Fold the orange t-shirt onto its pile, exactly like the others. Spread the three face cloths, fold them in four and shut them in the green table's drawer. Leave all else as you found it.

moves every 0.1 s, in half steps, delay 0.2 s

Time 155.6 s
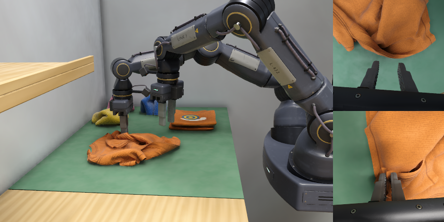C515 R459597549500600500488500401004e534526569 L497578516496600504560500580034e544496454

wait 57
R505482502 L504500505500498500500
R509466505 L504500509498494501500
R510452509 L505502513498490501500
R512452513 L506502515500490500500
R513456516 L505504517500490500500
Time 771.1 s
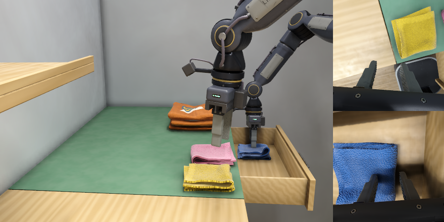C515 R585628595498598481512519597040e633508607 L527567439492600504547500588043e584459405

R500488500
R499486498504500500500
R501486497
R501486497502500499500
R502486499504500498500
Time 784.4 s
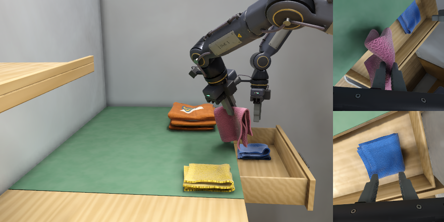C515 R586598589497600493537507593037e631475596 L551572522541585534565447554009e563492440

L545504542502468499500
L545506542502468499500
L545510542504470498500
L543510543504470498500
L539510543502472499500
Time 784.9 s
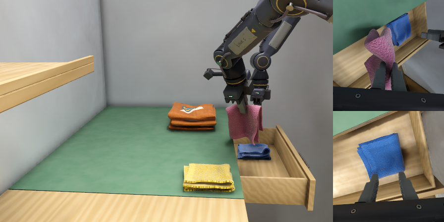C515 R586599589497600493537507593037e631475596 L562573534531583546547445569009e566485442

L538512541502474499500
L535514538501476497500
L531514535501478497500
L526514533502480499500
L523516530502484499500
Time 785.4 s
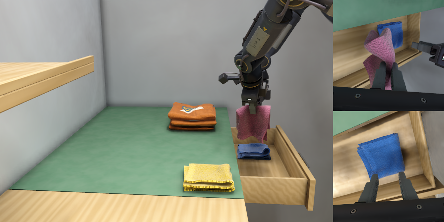C515 R586599589497600493537507593037e631475596 L572577545520582553529443577009e570481451

L520522529500486500500
L520526529499486498500
L519530527500486500500
L517534526500488500500
L516536524500490500500
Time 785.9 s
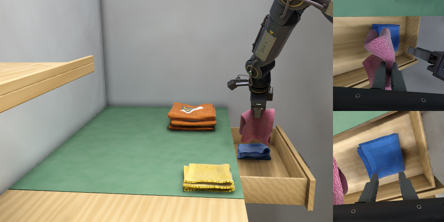C515 R586599589497600493537507593037e631475596 L577583554514582556517443580009e575481463

L515536520498490501500
L510536515498490501500
L509538511
L503534503498496501500
L504532498
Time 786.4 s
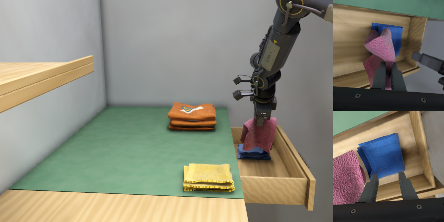C515 R586599589497600493537507593037e631475596 L581594560508583556511444582009e579486473

L503530497498498501500
L500532496496498502500
L500530496496498502500
L501530493494500500500
L499526487494500500500
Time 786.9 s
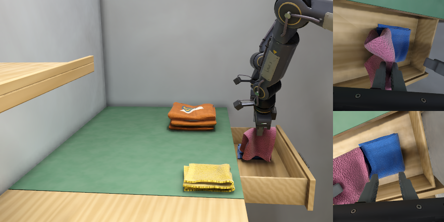C515 R586599589497600493537507593037e631475596 L581603560507584554510446583009e580492478

L499526481492500501500
L500526474492498501500
L499524470490498502500
L498524468489500500500
L498526468487500501500
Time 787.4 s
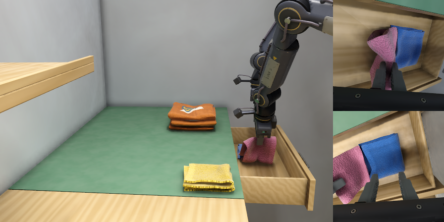C515 R586599589497600493537507593037e631475596 L581610556506587548510451587009e581496480

L496526469487500501500
L498526468486500503500
L498526468486500503500
L498524468486500502500
L496522469487500501500
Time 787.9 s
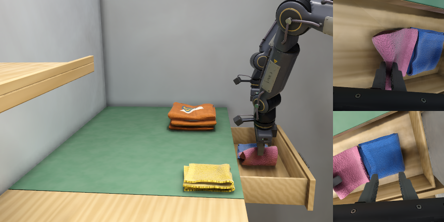C515 R586599589497600493537507593037e631475596 L580618548505592538511461591009e583497483

L499522470488500503500
L499522470488500503500
L499520470487500501500
L497518471487500501500
L498518473488500503500
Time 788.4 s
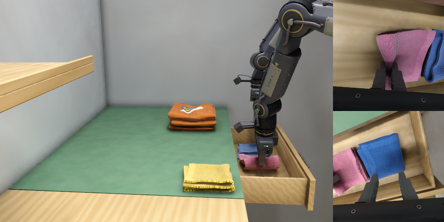C515 R586599589497600493537507593037e631475596 L579624540504596528512472595009e586499486

L499516477490500502500
L500510483
L500504489496500502500
hold
hold
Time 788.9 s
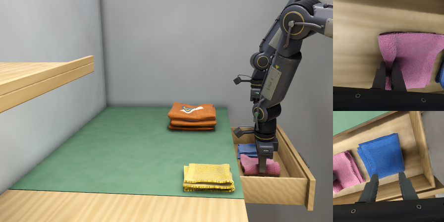C515 R586599589497600493537507593037e631475596 L578628535503598521512479597009e587501488

hold
L501500497498500501504
hold
L501500497500500500508
hold
L502498499500500500510
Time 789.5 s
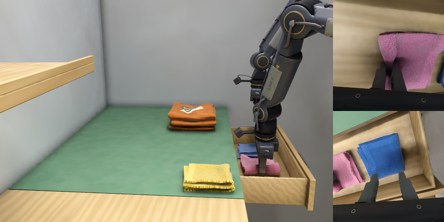C515 R586599589497600493537507593037e631475596 L578628535502598520512480597010e588501489

L502498499
L500498500500500500497
hold
hold
hold
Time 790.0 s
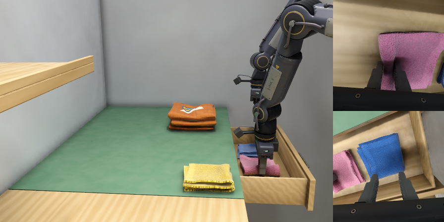C515 R586599589497600493537507593037e631475596 L578628535503598520512480597020e588501488

L502500499500498500508
hold
L500498500498500501515
hold
L502498499500500500505
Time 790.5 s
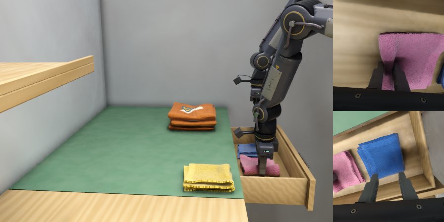C515 R586599589497600493537507593037e631475596 L578628535503598520511480597024e588501488

L501500497
L501500497500500500503
hold
L502498499
hold
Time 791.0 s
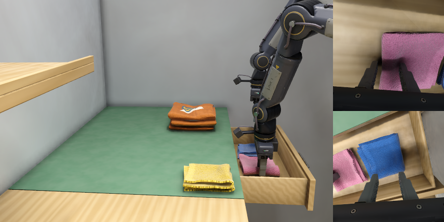C515 R586599589497600493537507593037e631475596 L578628535503598519512480597039e588501489

L500498500498500501500
L501496497
L502494499
L502490499498500501500
L502488499
L501486497498500501500e499492498
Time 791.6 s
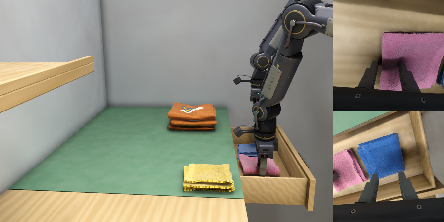C515 R586599589497600493537507593037e631475596 L578628535502598518512482598039e589501489

L499486498496500502500
L499484498
L502486499497500499500
L503486497497500499500
L502488499498500501500
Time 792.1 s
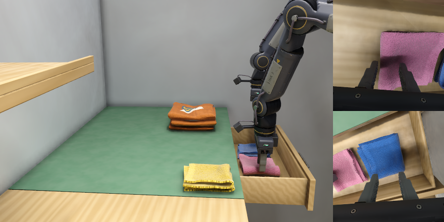C515 R586599589497600493537507593037e631475596 L577624535502599516512484598039e590498490

L502490499498500501500
hold
L501496497
hold
hold
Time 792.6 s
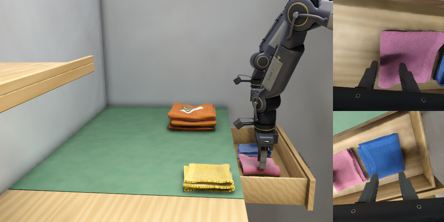C515 R586599589497600493537507593037e631475596 L578622535502599514512486598039e591496490

hold
L501472491496500502500
L498442486492500501503
L496422480488500503500
L496420474486500502500
L494430470487500501500
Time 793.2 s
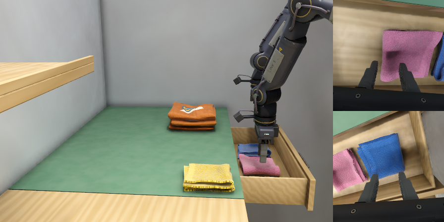C515 R586599589497600493537507593037e631475596 L577614533501599510512490599040e593491489

L491442467490500502500
L483450459490500502500
L474454452489500500500
L466456443489500500503
L460458439490500502500
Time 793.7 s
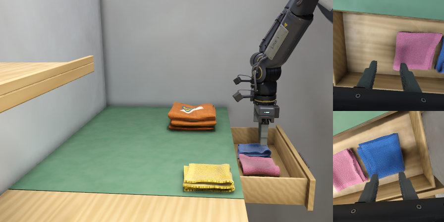C515 R586599589497600493537507593037e631475596 L574598524500600500512500599042e597476485

L456464440490500502500
L452468435490500502504
L450474436492500501500
L448478437492500501500
L448488441492500501500
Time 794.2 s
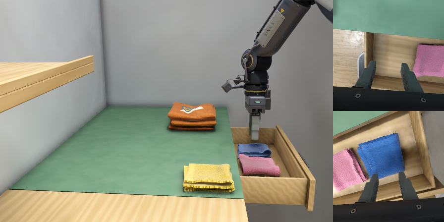C515 R586599589497600493537507593037e631475596 L562588508499600491512509599046e594468477

L449494443492498501500
L443498443490498502500
L435498440490498502500
L432500443492498501500
L427500443492498501500
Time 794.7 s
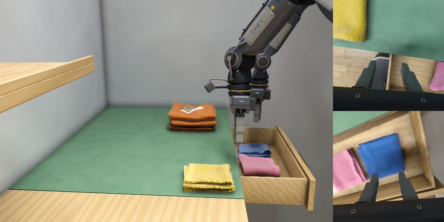C515 R586599589497600493537507593037e631475596 L547586493498598483511517598046e588468470

L433500447492498501500
L440500453492498501500
L450500462494498500500
L465500473496498502500
L481500484
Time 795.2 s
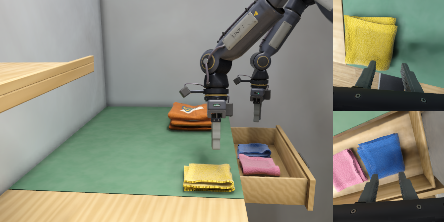C515 R586599589497600493537507593037e631475596 L529586480498597475509525597046e580474464

hold
L501498497
hold
L501500497
L501510497
L502522495
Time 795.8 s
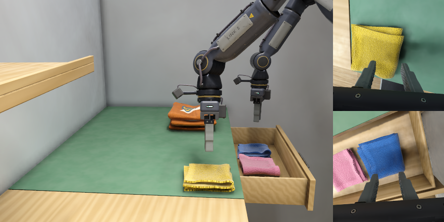C515 R586599589497600493537507593037e631475596 L525586477498597474508526596046e577477463

L501534493498500501500
L501538491
L500538494
L500538494498500501500
L501530493
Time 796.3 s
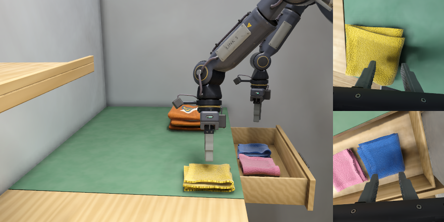C515 R586599589497600493537507593037e631475596 L525594476498596473508527596046e576481465

L501524493
L500512496
hold
hold
hold
